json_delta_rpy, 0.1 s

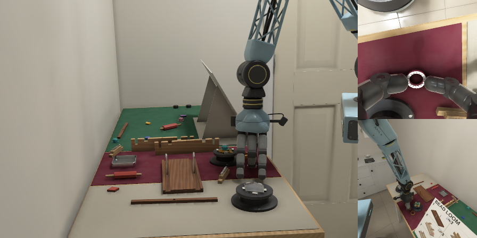R 428 255 9, -2 11 -99, -14 98 11, 22, tips 0 -25 158, 30 106 171, 0 20 160, -30 107 170. Base. Camera 225 1454 468, 33 -91 -25, -94 -33 -4

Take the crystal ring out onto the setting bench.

{"arm": {"grip": 0.05}}
